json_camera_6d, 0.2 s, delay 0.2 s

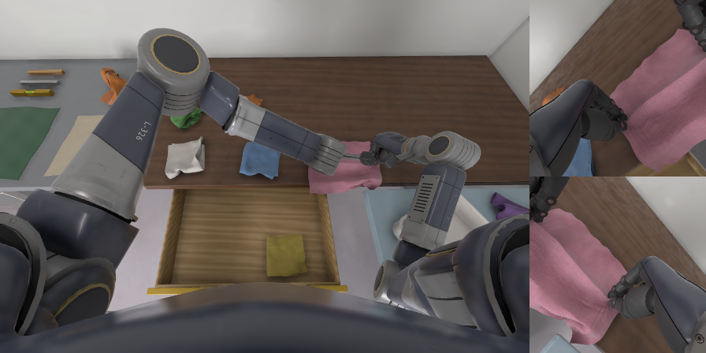R 337 -52 673, 0 45 89, -26 -86 44, 0, tips 13 38 124, 22 47 125, 7 50 125, -12 47 122, -27 49 110. L 152 -50 669, 0 45 89, -14 88 -44, 0, tips 14 -38 125, 21 -49 125, 4 -47 125, -13 -47 122, -28 -49 109. Base. Head 0 63. Camera 1413, 0 -45 -89
{"right": {"position": [0.337, -0.052, 0.673], "rotation": [-0.966, 0.231, -0.113, -0.257, -0.862, 0.437], "gripper": 0.000, "thumb": [0.013, 0.038, 0.124], "index": [0.022, 0.047, 0.125], "middle": [0.007, 0.050, 0.125], "ring": [-0.012, 0.047, 0.122], "little": [-0.027, 0.049, 0.110]}, "left": {"position": [0.152, -0.050, 0.669], "rotation": [0.990, 0.124, -0.064, -0.139, 0.885, -0.445], "gripper": 0.000, "thumb": [0.014, -0.038, 0.125], "index": [0.021, -0.049, 0.125], "middle": [0.004, -0.047, 0.125], "ring": [-0.013, -0.047, 0.122], "little": [-0.028, -0.049, 0.109]}, "base": [0.000, 0.000, 0.000], "head": [0.001, 1.101]}

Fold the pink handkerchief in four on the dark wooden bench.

{"right": {"position": [0.336, -0.061, 0.658], "rotation": [-0.966, 0.227, -0.121, -0.257, -0.863, 0.436], "gripper": 0.000, "thumb": [0.020, 0.080, 0.101], "index": [0.019, 0.026, 0.113], "middle": [0.005, 0.039, 0.119], "ring": [-0.012, 0.048, 0.122], "little": [-0.027, 0.049, 0.110]}, "left": {"position": [0.153, -0.059, 0.655], "rotation": [0.990, 0.125, -0.064, -0.140, 0.884, -0.445], "gripper": 0.000, "thumb": [0.021, -0.081, 0.101], "index": [0.018, -0.025, 0.113], "middle": [0.005, -0.036, 0.118], "ring": [-0.013, -0.047, 0.122], "little": [-0.028, -0.050, 0.109]}, "base": [0.000, 0.000, 0.000], "head": [0.000, 1.101]}
